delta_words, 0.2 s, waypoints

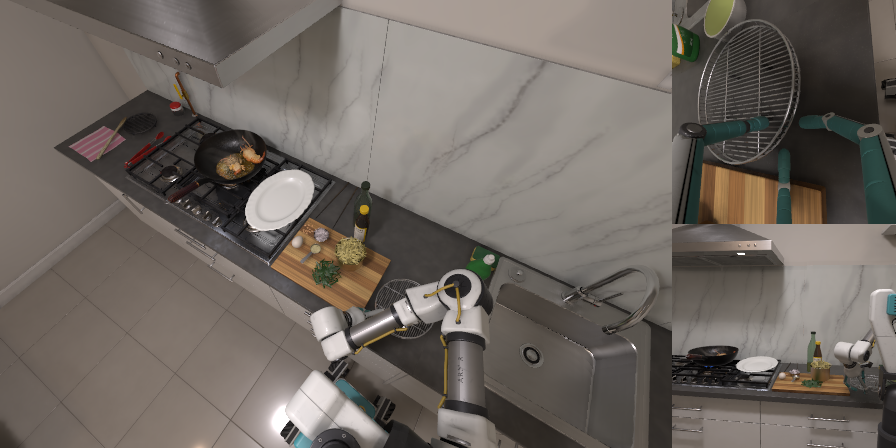R 147 1046 269, 60 76 24, -71 64 -27, 42, tips 0 -27 200, 24 14 199, -24 14 199. Base. Camera 1072, 0 84 54, 100 0 0

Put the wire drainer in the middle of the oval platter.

R right 0 close 9t500505500i497498500m503498500
